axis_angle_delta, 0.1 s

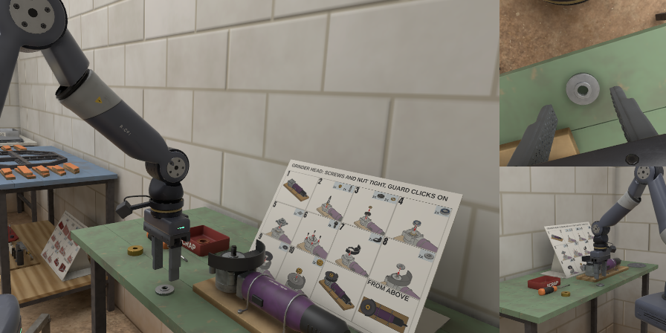R 437 142 52, 0 0 -100, -40 92 0, 56. Camera 348 -617 411, 32 93 -17, 95 -32 6

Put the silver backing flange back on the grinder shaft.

position: -0.1 0.0 -0.7
